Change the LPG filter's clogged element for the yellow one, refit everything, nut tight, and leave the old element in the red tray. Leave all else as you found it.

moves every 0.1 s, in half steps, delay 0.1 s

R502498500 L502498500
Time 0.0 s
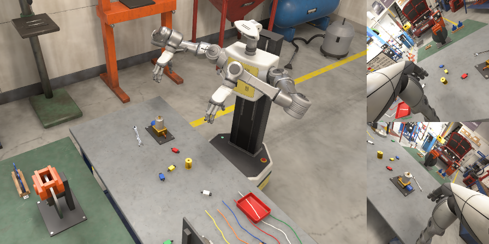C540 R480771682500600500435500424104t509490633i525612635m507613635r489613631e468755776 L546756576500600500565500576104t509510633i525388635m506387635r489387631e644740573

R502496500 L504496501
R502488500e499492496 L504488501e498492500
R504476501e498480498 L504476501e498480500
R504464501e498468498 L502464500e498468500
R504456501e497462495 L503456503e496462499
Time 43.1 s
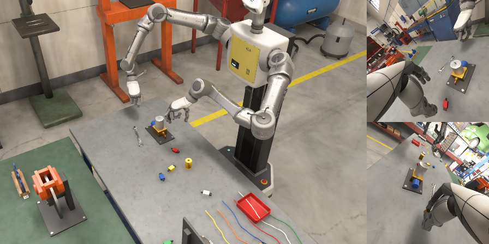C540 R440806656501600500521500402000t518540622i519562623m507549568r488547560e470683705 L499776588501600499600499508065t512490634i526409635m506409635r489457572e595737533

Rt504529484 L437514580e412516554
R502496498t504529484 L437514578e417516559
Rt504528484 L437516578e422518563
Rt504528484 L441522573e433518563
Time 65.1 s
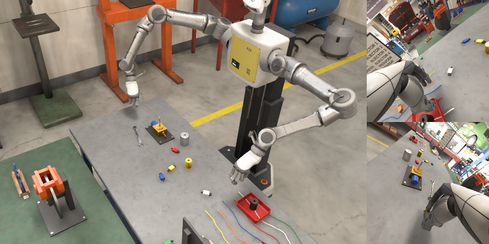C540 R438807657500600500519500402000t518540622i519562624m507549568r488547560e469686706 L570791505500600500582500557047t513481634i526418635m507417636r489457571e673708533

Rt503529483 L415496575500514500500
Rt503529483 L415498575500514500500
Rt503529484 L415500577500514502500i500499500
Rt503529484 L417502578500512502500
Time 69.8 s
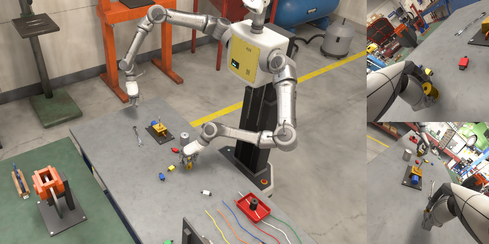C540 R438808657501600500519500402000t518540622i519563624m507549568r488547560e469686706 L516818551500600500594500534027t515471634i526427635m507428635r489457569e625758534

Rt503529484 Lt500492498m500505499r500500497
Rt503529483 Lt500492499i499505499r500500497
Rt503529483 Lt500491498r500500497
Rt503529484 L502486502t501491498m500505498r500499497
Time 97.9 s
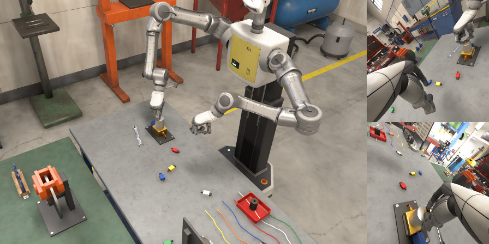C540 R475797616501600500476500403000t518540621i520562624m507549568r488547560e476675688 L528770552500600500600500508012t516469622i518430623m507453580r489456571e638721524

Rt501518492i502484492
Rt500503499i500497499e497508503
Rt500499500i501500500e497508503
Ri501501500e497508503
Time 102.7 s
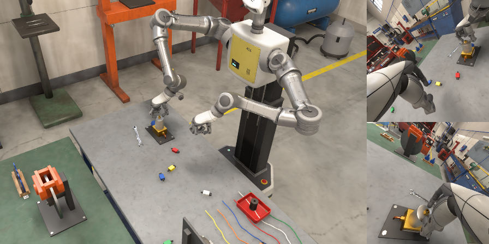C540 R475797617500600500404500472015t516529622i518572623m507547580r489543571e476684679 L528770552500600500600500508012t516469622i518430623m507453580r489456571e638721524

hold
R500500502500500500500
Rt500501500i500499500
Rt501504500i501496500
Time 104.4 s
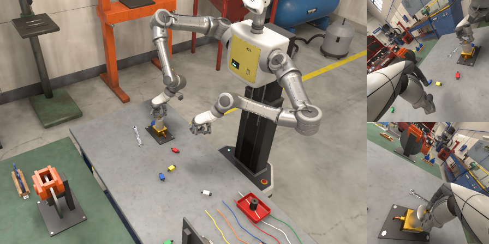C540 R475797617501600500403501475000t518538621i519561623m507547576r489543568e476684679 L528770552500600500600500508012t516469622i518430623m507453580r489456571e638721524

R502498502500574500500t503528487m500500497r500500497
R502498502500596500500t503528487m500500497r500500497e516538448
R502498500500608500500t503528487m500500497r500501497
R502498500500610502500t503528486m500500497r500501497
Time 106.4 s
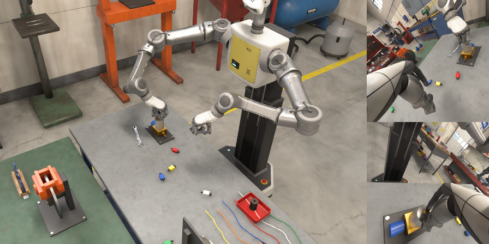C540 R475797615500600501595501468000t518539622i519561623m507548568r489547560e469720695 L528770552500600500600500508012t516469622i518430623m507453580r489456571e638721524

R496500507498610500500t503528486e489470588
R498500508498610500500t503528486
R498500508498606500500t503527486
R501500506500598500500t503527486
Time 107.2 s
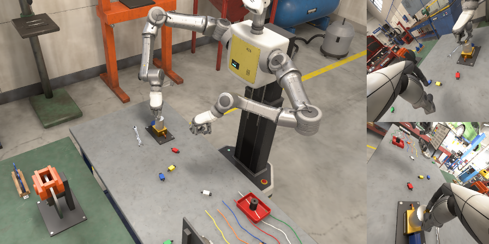C540 R474797616501600500495500400000t518538621i519561623m507548568r489547560e468690706 L528770552500600500600500508012t516469622i518430623m507453580r489456571e637722524

R505498503500536500500t503528486e532438423
R503496503500540500500t503527486i506474482e517470459
R503498503500552502500t503528486e510488472
R503498503502568502500t503528486e512492464
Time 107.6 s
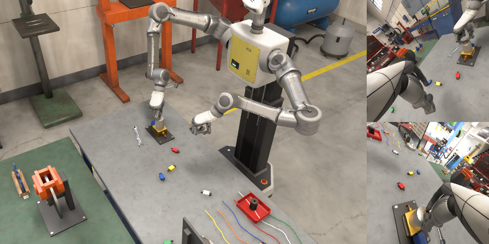C540 R474797616502600499467500405000t518538622i519561623m507548568r489547560e474677693 L528770552500600500600500508012t516469622i518430623m507453580r489456571e637721524

R502498502502582502500t503528486e511500459
R502498502502596502500t503528486e504520462
R502498502502604502500t503528486e494548470
R503500503502608500500t503528486i506475483e484578480
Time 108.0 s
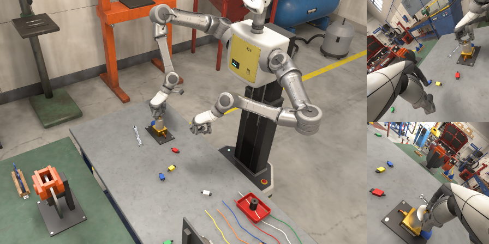C540 R474797616501600499419500442000t518538622i519561623m507548568r489547560e476678686 L528770553500600500600500508012t516469622i518430623m507453580r489456571e637721524

R503500503502606500500t503529486e484590480
R503500503502586500500t503529486
R503500503502562500500t503528486
R502500502500534500500t503528486
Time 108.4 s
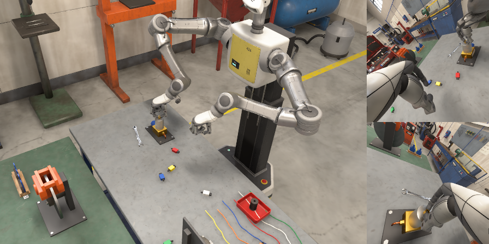C540 R475797617500600500400501505000t518538622i519561623m507548568r489547560e473692682 L528770552500600500600500508012t516469622i518430623m507453580r489456571e637721524

Rt503528486
Rt503528486
Rt503528486
Rt502521491i504481489
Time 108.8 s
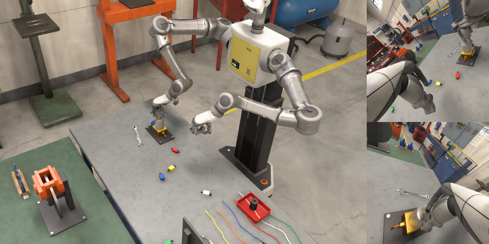C540 R475797617500600500401500514000t518538622i519561623m507548568r489547560e474693679 L528770552500600500600500508012t516469622i518430623m507453580r489456571e637721524

Rt500506498i501494497
R500498502t500499500i500501500
hold
Rt500499500
Ri500501500
Rt500497500i500503500
Rt499493500i499509500m500499504r500498504
Rt499491500i499509500m500499507r500499505
Rt499495500i499506500m500498508r500499506
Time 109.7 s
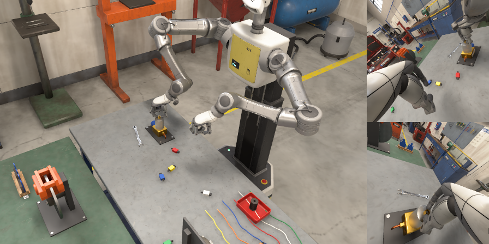C540 R475797617501600500401501514008t517533622i519566623m507548569r489546561e474693679 L528770552500600500600500508012t516469622i518430623m507453580r489456571e638721524

Rt500499500m499500507r500499506
Rm499500505r500499505
Rr500498504
Rt500501500
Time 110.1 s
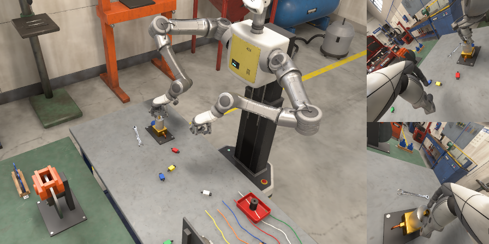C540 R475797617501600500401501514015t516528622i518572623m507547578r489545569e474693679 L528770552500600500600500508012t516469622i518430623m507453580r489456571e637721524

R502498502
Rm500501501r500500501
R502498502500496500500
R500498502500476500500
R500498502500452500500
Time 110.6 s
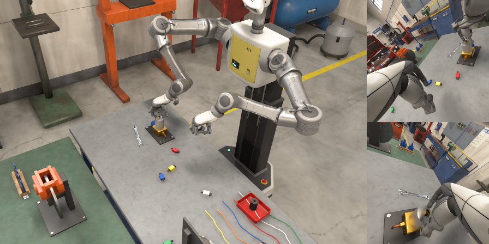C540 R475797617501600500401501511015t516529622i518572623m507547580r489543571e474693680 L528770552500600500600500508012t516469622i518430623m507453580r489456571e638721524

R499498504500424500500e481492559
R499498504498402500500e478490579
R499496504498392500500
R501498504498390500500
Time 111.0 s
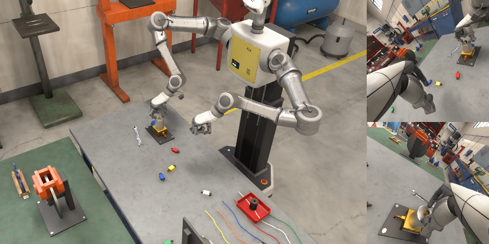C540 R475797616500600501411501455015t516529622i518572623m507547580r489543571e471691690 L528770552500600500600500508012t516469622i518430623m507453580r489456571e637721524

R500498502498390500500e484514589
R500498502498390498500
R500498502498392498500
R500498502498390498500
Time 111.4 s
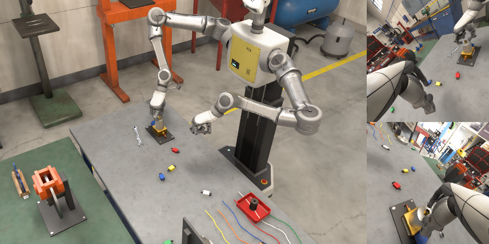C540 R475797616500600501469501405015t516529622i518572623m507547580r489543571e468691706 L528770553500600500600500508012t516469622i518430623m507453580r489456571e638721524

R500498500498390498500
R500496500498390498500e504504456
R502496500498390498500
R502500502500390498500e503540439
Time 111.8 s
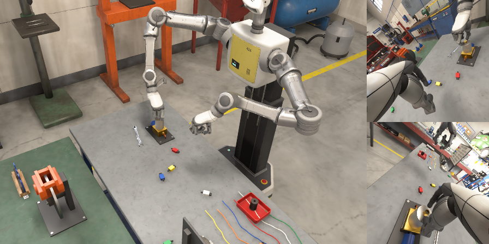C540 R475797616499600500545500411015t516529622i518572623m507547580r489543571e469689703 L528770552500600500600500508012t516469622i518430623m507453580r489456571e637721524

R502498500500392498500e505554431
R502498502502392500500e509562424
R502498502502392500500
R503500503502390500500
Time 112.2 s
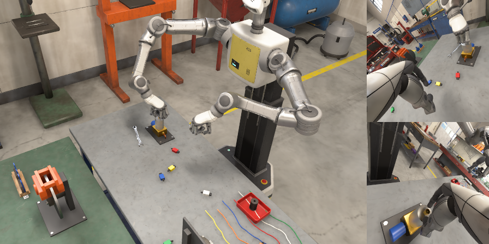C540 R475797616499600499595500469015t516529622i518572623m507547580r489543571e470698691 L528770552500600500600500508012t516469622i518430623m507453580r489456571e638721524

R506498501504390501500e534542405
R506498501504390501500
R503498503504392501500
R503496503502392500500
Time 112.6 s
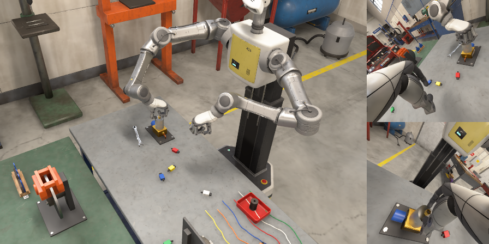C540 R475797616500600499589501545015t516529622i518572623m507547580r489543571e475705674 L528770552500600500600500508012t516469622i518430623m507453580r489456571e638721524

R503496503502390500500
R503496505502390502500e541472437
R503498505502390502500e532468456
R501496504502390502500
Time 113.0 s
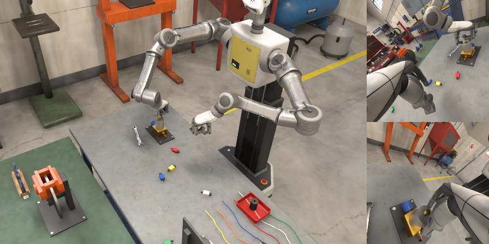C540 R475797616500600499532501595015t516529622i518572623m507547580r489543571e483701661 L528770552500600500600500508012t516469622i518430623m507453580r489456571e638721524

R499498504502390502500
R499496504502390502500
R502496502502390500500
R502496502500392500500
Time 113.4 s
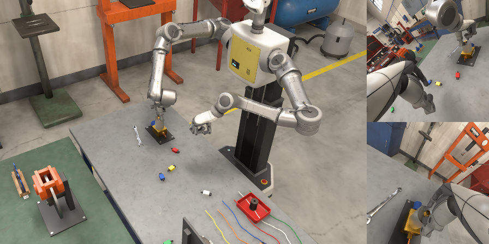C540 R475797617500600499455501589015t516529622i518572623m507547580r489543571e487691657 L528770552500600500600500508012t516469622i518430623m507453580r489456571e637721524

R499498504500392500500
R499498504500396502500
R502498502500416502500
R502496502500440500500
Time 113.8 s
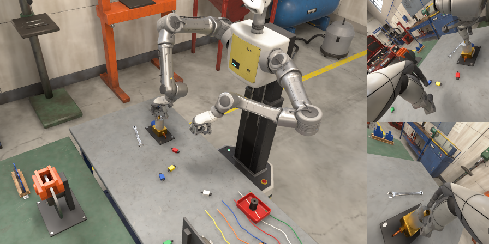C540 R475797617500600500406500533015t516529622i518572623m507547580r489543571e488681660 L528770552500600500600500508012t516469622i518430623m507453580r489456571e637721524

R502496502500470500500
hold
hold
R499500504
Rt500501500i500499500
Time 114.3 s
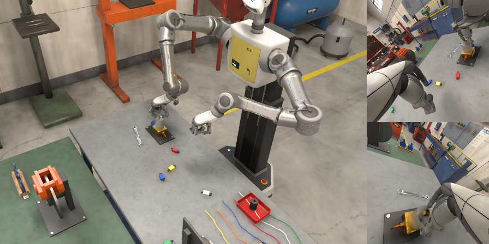C540 R475797617500600500401500514015t516529622i518572623m507547580r489543571e488677662 L528770552500600500600500508012t516469622i518430623m507453580r489456571e637721524

Rt501505500i501495500
R499498504
Rt501505500i501495500
Rt501504500i500495500
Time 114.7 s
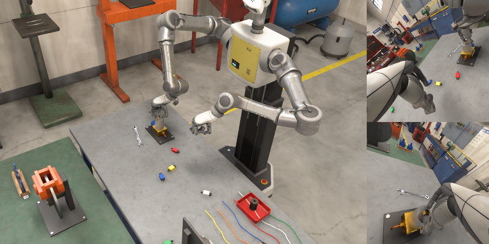C540 R475797617500600500401500515009t517532622i519569624m507547580r489543571e488677662 L528770552500600500600500508012t516469622i518430623m507453580r489456571e637721524

Rt501504500i500495500
Rt500499500i500495500
Rt500499500i500495500
Ri501495500
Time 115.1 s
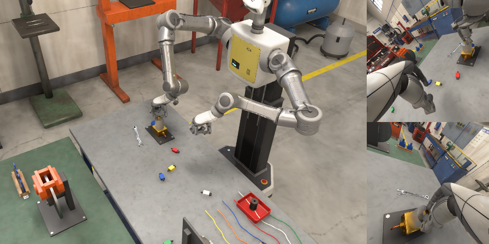C540 R475797617500600500401500515004t517535622i519564624m507547580r489543571e488677662 L528770552500600500600500508012t516469622i518430623m507453580r489456571e637721524

Ri501495500
Rt501511497i502490495m500500499r500500498
Rt502522491i503481487m500500496r500500497
R502498502500502500500t504530486i506474480r500500497
R502498502500520500500t503528486i505475481m500500497r500500497
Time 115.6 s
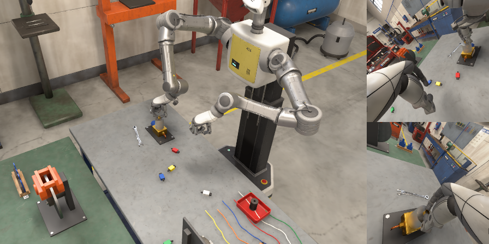C540 R475797617500600500401500515001t517537622i521559623m507547578r489543569e488677663 L528770552500600500600500508012t516469622i518430623m507453580r489456571e637721524

R502498502500546500500t503529486i505474481m500500497r500500497
R502498502498574500500t504529486m500500497r500500497
R502498500498596500500t504529486m500500497r500500497
R502498500500608500500t503529486m500500497r500501497
